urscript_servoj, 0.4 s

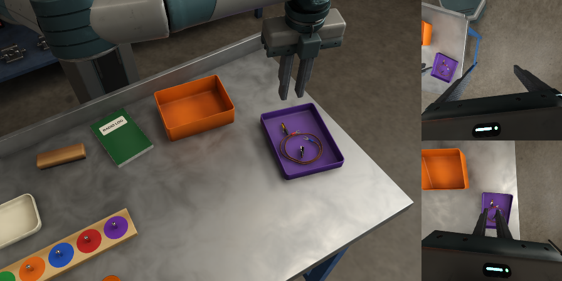R joints 110 15 -101 75 -70 90 -80, 679 -46 135, 0 0 -100, 66 75 0, 22. L joints 125 28 -113 64 -61 99 -148, 698 264 267, 0 0 -100, 0 100 0, 128. Torso joints 592. Base. Camera 893 -531 686, -39 43 -81, 78 62 -5
servoj([1.9180, 0.2560, -1.7549, 1.3053, -1.2291, 1.5695, -1.4016]) # right
rq_move(211) # right
servoj([2.1809, 0.4938, -1.9685, 1.1255, -1.0604, 1.7259, -2.5775]) # left
rq_move(0) # left
set_torso([0.592])
set_base([0.000, 0.000, 0.0000])

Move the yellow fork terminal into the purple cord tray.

halt
